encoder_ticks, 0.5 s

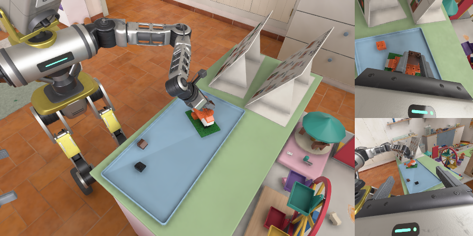R joints 44 48 -5 89 -53 89 -51, 456 -239 343, 10 98 -17, 99 -10 3, 110. L joints 78 59 -85 106 -136 109 116, 466 408 130, 19 67 -72, 96 -27 0, 30. Torso joints 319. Base. Camera 856 -93 774, -49 42 -76, 65 76 0
2551,2595,1988,3063,1445,3056,1468,110,2937,2718,1078,3259,498,3287,3372,30,319,0,0,2048

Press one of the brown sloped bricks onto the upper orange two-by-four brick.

2551,2595,1988,3063,1445,3056,1468,110,2929,2716,1076,3256,492,3279,3377,0,319,0,0,2048
